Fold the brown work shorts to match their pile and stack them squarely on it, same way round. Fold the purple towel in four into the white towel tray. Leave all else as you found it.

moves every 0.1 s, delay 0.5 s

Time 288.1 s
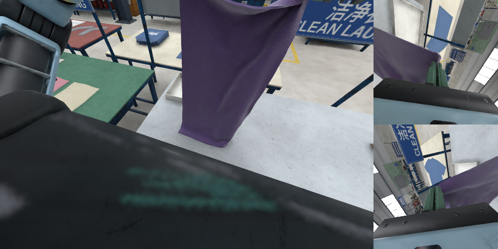C554 R569512342527556578482583447002e613515265 L501512365527557578518418554003e421522331 E520554

R501479499507500498500 L499479500507500497500
R500485500505500498500 L500485500505500498500
R500492500503500499500 L500492500
hold
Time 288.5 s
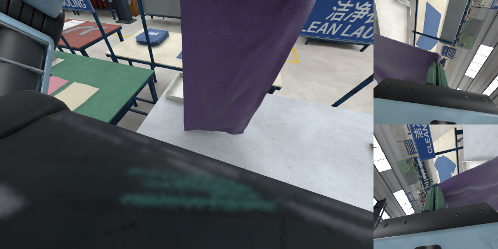C554 R569500341530545584485590458002e613511264 L500500365530544585514410542003e421518330 E520554

L500500500
hold
hold
hold
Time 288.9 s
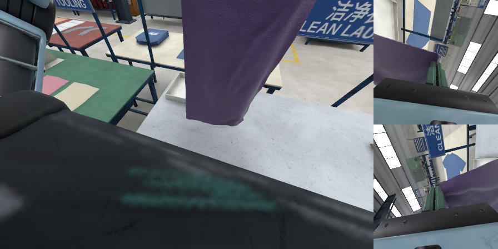C554 R569491341531535588489594467002e612507262 L500491365531534589511406532003e421515329 E520554

B500499500
B500496500
B500492500
B500487500
